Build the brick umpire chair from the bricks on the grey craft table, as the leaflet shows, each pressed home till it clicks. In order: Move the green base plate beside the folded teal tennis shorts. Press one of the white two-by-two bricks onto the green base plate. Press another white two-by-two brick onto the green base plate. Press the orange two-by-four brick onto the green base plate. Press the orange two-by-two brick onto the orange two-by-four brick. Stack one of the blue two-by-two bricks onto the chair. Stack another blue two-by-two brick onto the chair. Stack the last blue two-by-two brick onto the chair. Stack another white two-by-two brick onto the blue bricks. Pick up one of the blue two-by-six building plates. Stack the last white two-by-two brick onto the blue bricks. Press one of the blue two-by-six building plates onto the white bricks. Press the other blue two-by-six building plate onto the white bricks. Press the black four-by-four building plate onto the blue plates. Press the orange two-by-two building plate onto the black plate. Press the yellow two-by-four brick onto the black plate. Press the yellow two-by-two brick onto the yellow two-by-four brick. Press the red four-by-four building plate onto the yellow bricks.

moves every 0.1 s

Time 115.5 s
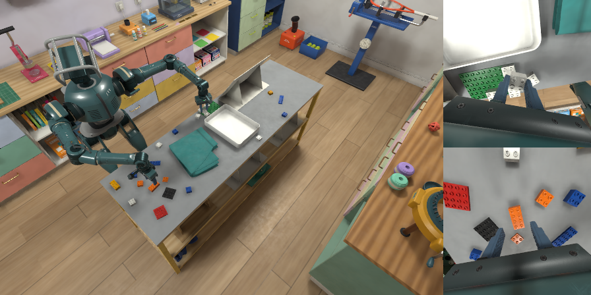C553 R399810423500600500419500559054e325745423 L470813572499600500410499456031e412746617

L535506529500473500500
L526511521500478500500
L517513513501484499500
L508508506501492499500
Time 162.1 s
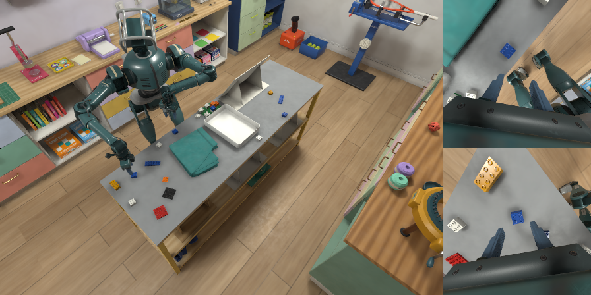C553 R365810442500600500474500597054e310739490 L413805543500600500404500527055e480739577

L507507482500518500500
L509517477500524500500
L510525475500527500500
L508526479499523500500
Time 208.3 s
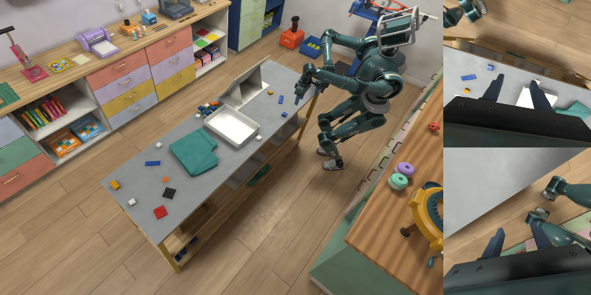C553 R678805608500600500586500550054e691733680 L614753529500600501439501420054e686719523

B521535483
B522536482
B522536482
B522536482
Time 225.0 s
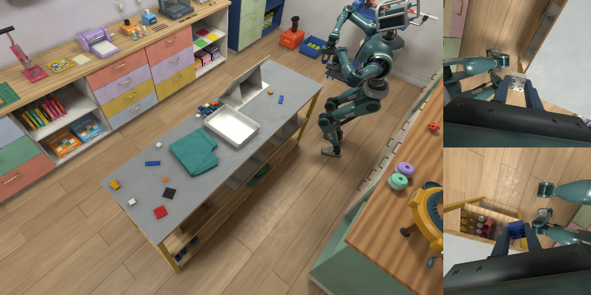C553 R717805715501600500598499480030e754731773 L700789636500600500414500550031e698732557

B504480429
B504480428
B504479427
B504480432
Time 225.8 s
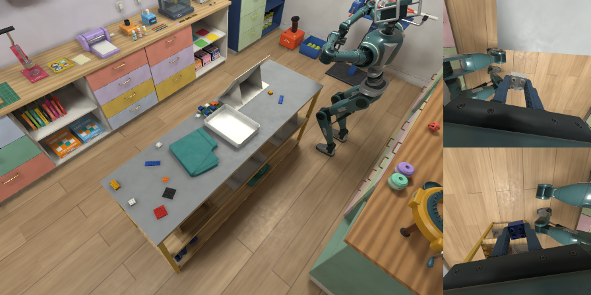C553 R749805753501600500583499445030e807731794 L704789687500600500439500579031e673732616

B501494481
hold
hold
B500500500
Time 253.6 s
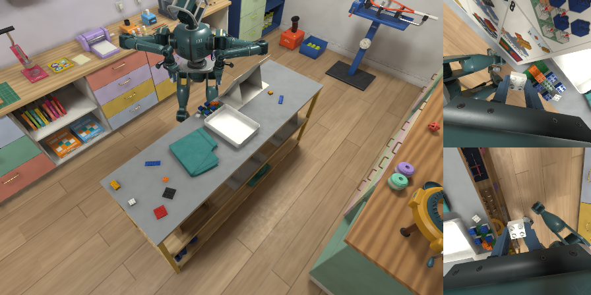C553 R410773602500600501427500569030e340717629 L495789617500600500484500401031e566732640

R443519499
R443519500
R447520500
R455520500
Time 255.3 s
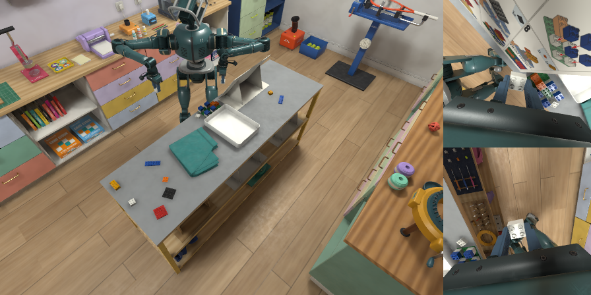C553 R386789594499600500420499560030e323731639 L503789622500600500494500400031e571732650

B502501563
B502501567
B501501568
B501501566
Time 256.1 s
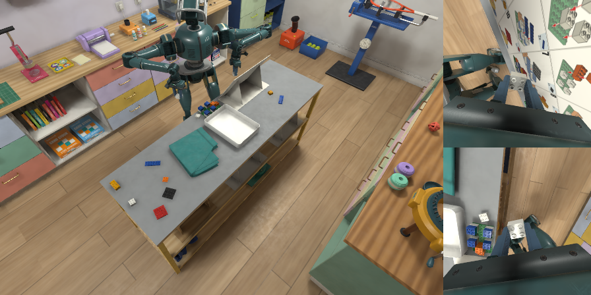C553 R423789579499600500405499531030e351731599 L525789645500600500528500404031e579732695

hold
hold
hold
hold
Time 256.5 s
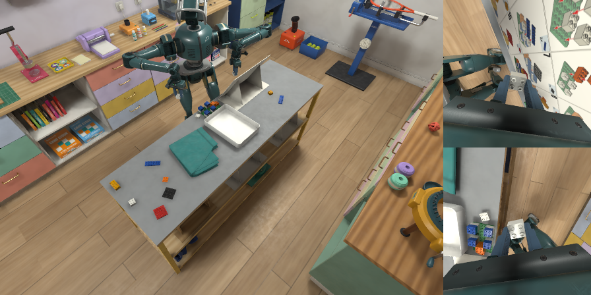C553 R423789579499600500405499530030e351731598 L524789645500600500528500404031e579732697

hold
hold
L493493491500504500500
L485486480500509500500
L476488467500512500500
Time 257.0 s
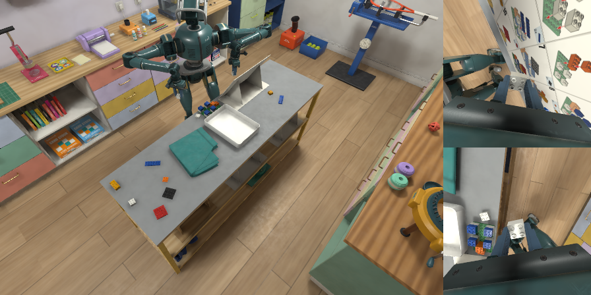C553 R424789579499600500405499530030e351731598 L521785641500600500522500402031e578729690

L469493458500514500500
L465497453500516500500
L463499451500518501500e469492445
L463500450499518501500
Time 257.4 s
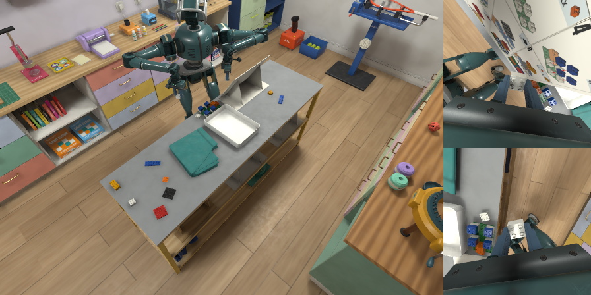C553 R423789579499600500405499530030e351731598 L507783620500600501498501400031e567725665

L462501450499517500500
L462502450499517500500
L463504450499518501500
L463509449499518501500
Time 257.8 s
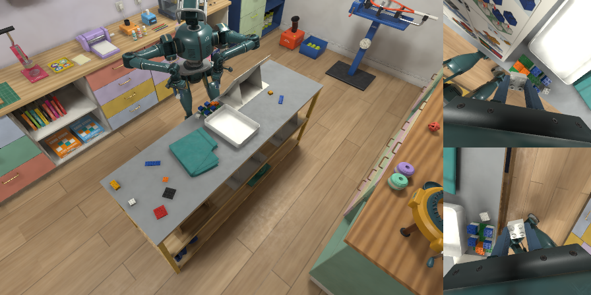C553 R423789579499600500405499530030e351731598 L493784601500600501474501403031e549726644

L464514451499517500500e452511468
L466523454499517500500e452516473
L469532458499517501500e454524477
L477539468499516501500e463525484
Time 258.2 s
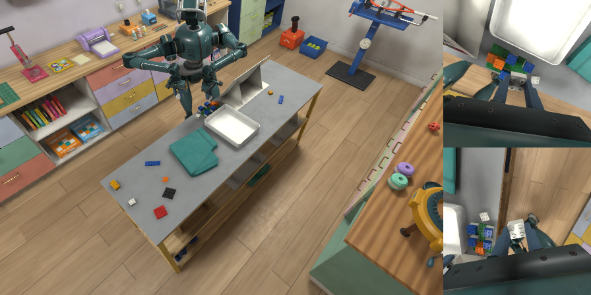C553 R423789579499600500405499530030e351731598 L476794577500600502447501415031e528734631

L485542478498514500500e474526490
L493538487498512500500e486524495
L498531494499509500500e492517497
L500517498e497508499
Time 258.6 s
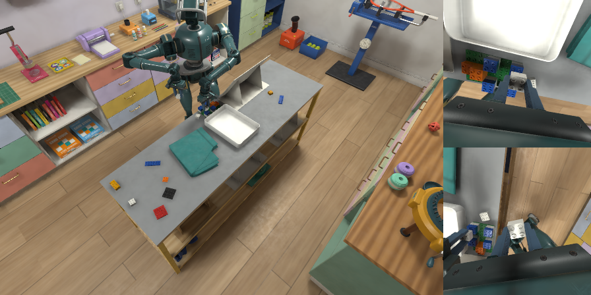C553 R423789579499600500405499530030e351731598 L471810571500600500433500426031e520744628

L500506499500501500500e499504500
hold
hold
hold
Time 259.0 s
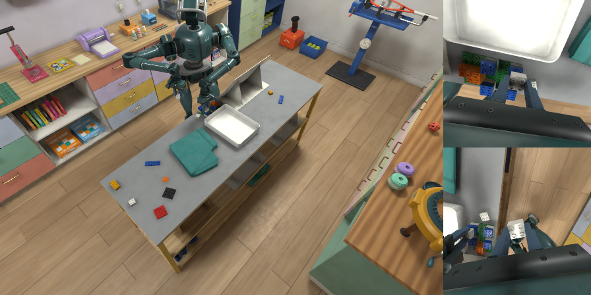C553 R423789579499600500405499530030e351732598 L471812571500600500432500427031e519745628

L504502501
L506505501501500499500
L504506501
L501504500
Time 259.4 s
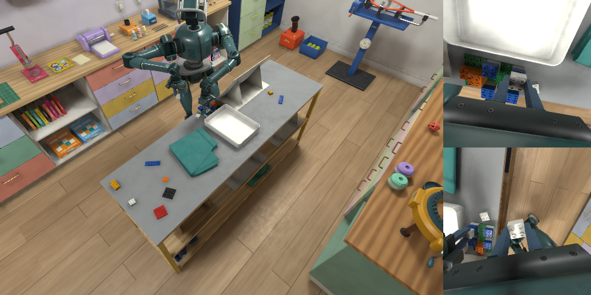C553 R423789579499600500405499530030e351732598 L473813571501600501432501427031e520745628

hold
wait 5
L500501501
L500503501
L500505500
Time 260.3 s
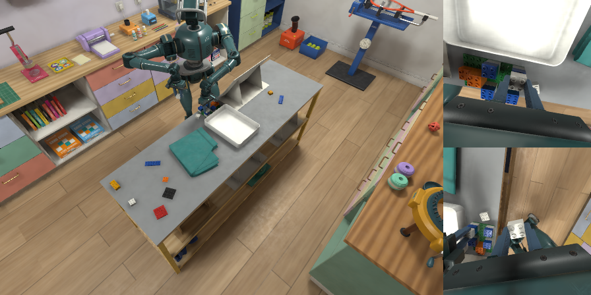C553 R423789579499600500405499530030e351732598 L473814571501600501432501427031e520746628

L500506500
L500509500
L500512500
L500514500
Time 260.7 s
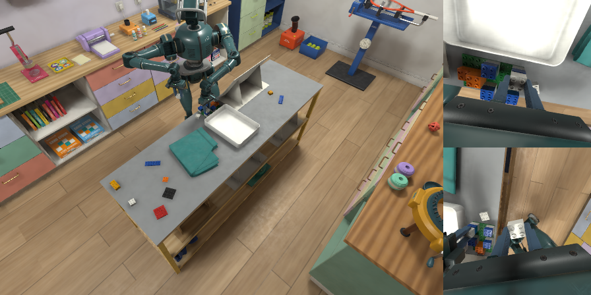C553 R423789579499600500405499530030e351731598 L473814571501600500432500427031e520746628

hold
hold
hold
L500505500
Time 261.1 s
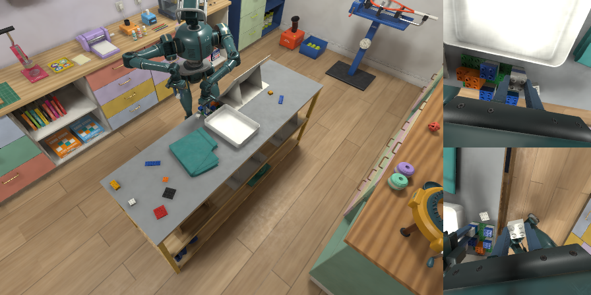C553 R423789579499600500405499530030e351732598 L473815571501600500432501427031e520747628

L500501500501500500512
L500500500
hold
hold
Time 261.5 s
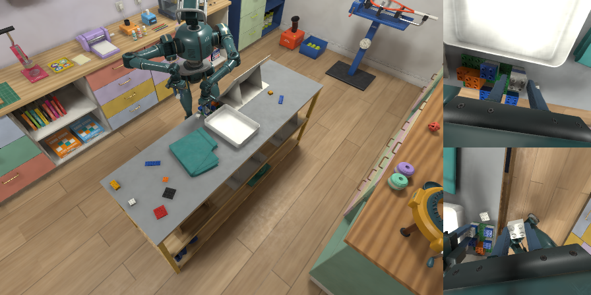C553 R423789579499600500405499530030e351732598 L473815571501600501432501427043e520747628

L500498500
L500492500499500500500
L501484502499500501500
L508474510
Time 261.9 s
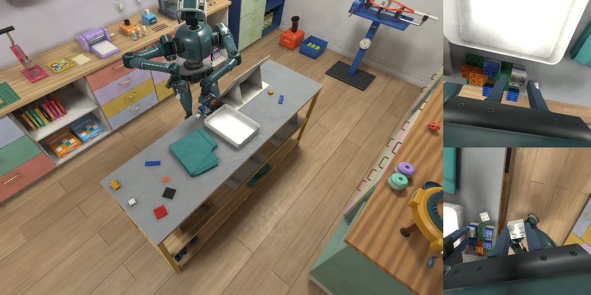C553 R423789579499600500405499530030e351732598 L473812572500600500432500427043e521745628

L516468520e529475509
L525470533
R502500500 L532477544
R511497501500504500500 L536483549
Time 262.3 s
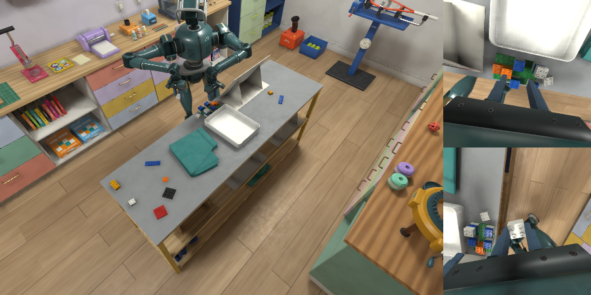C553 R424789579499600500405499531030e352731598 L485798588500600500432499427043e539735635

R522495502500508499500 L537486550500500500512
R533504502500510499500 L537488550e546488537
R542516502500512500500 L536488550
R546523503500514500500 L536489550
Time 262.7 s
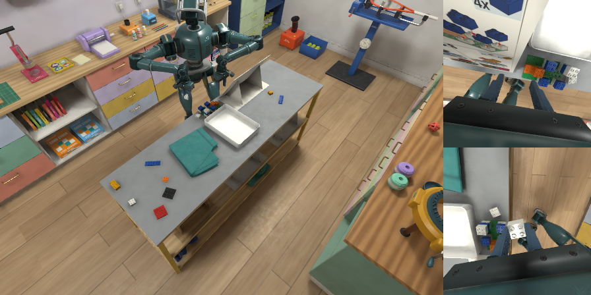C553 R438791580500600500410500545030e364729591 L498793608499600499432499427055e559730652

R547526503500515499500 L537489550
R543527503500514499500e544504484 L537488551501500499500
R537525502500513500500 L536489550
R528522501500510500500 L533491546
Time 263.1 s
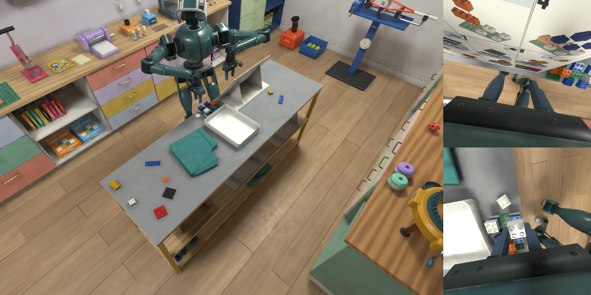C553 R458803582499600500423499564030e383731584 L515787632500600499432499427055e574730676

R518520501500507499500 L530495541
R509512501500504499500 L523502532e512507544
L515507522
L508506512
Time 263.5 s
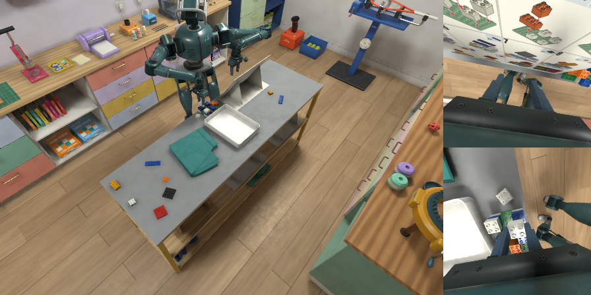C553 R461808582500600500426500568030e389734583 L524788645500600499432499427055e579733696

hold
hold
hold
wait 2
R499500499
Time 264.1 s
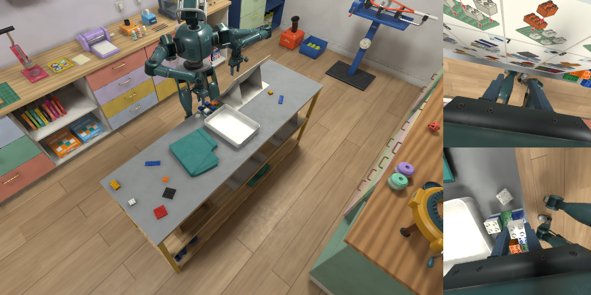C553 R461808582500600500426500568030e389734583 L524789645500600500432500427055e579734696

hold
hold
hold
R497502501500501500500
R494505501499501501500
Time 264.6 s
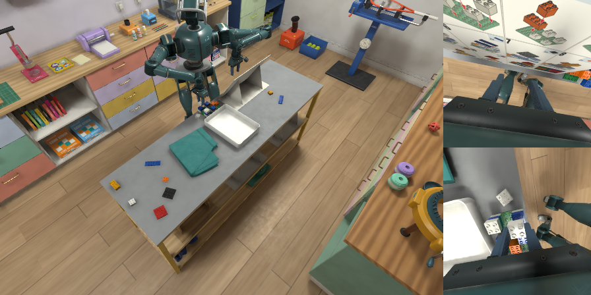C553 R461808582500600500427500568030e388734583 L524789645500600500432500427055e579734696

R496508501
R499510501
R500512500
R500511500
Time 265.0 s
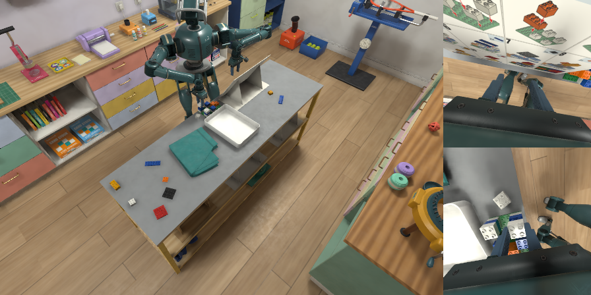C553 R460812582499600499427500568030e388736583 L524789645500600500432500427055e579734696

R500506500
R500502500
hold
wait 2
R500502500
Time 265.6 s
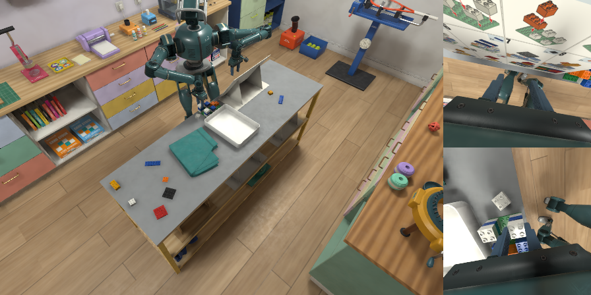C553 R460814582499600499427500568030e388737583 L524789645500600500432500427055e579734696

R500505500
R500507500
R500508500
R500510500
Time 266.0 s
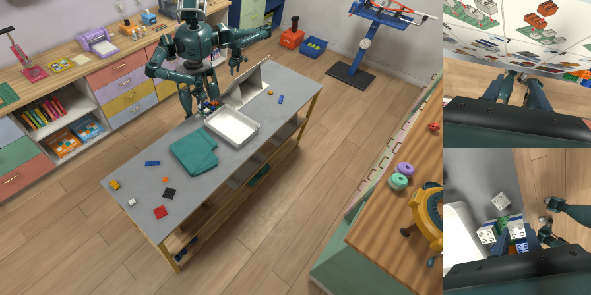C553 R460815582499600499427500568030e389738583 L524788645500600500432500427055e579734696

R500510500
hold
hold
R500505500
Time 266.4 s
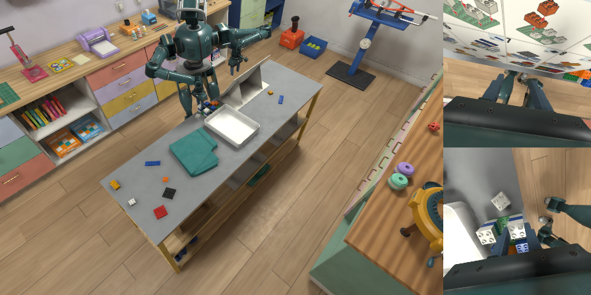C553 R460815582499600499427500568030e389738582 L524789646500600500432500427055e579734696

R500501500501500500512
R500500500
hold
hold
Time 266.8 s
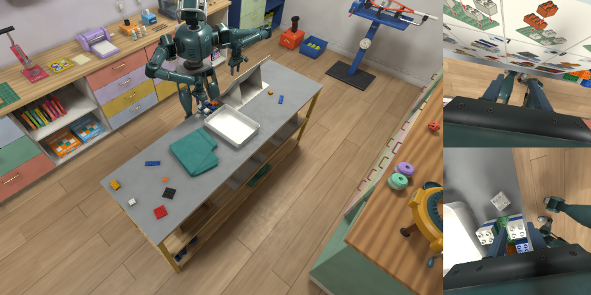C553 R460815582499600500427499568042e389738582 L524789645500600500432500427055e579734696

R500498500
R500493500
R500487498500499499500
R496483487500492499500
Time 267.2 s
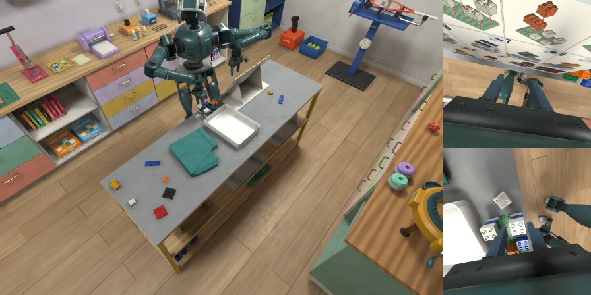C553 R460812582500600500426500568042e388736583 L524789645500600500432500427055e579734696

R491484476500485500500
R490498470500481500500
R490515471500479500500e496506500
R493524481500482500500
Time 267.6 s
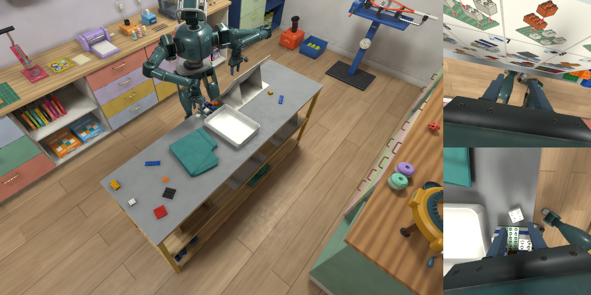C553 R455813569500600500409500542042e384737583 L524789645500600500432500427055e579734696

R498523491499486500512
R500514498499492500500
hold
hold
hold
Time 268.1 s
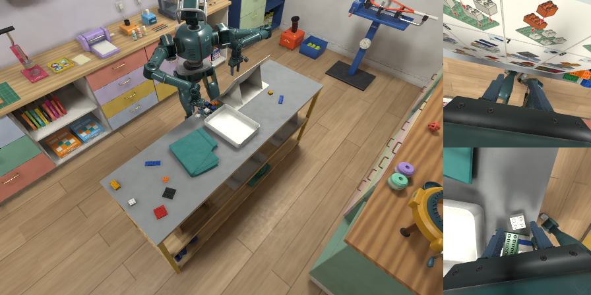C553 R455818568500600500406500533054e385740583 L524789645500600500432500427055e579734696

hold
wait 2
R498510499
R497519498
R498519499
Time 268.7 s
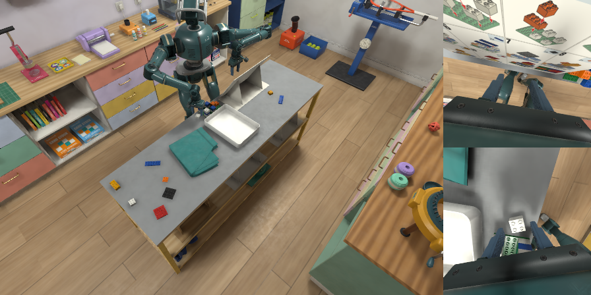C553 R454822567500600500406500533054e385742583 L524789645500600500432500427055e579734696

R500514500
R500509501
R500505500
hold
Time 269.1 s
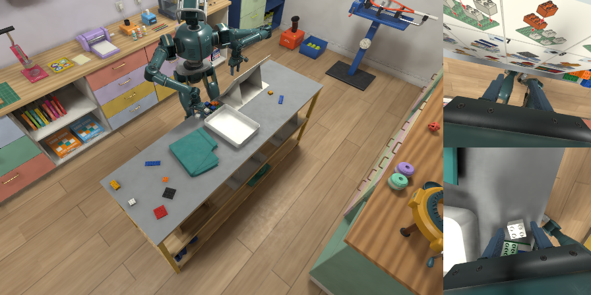C553 R454826568500600500406500533054e386744582 L524789645500600500432500427055e579734696

hold
R500500500500500500468
hold
hold
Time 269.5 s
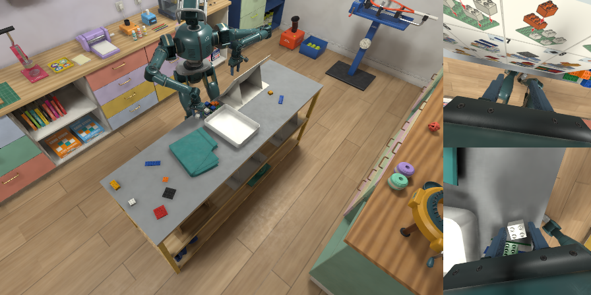C553 R454826567500600500406500533041e386744582 L524789645500600500432500427055e579734696

hold
hold
hold
hold
R500500500500500500491
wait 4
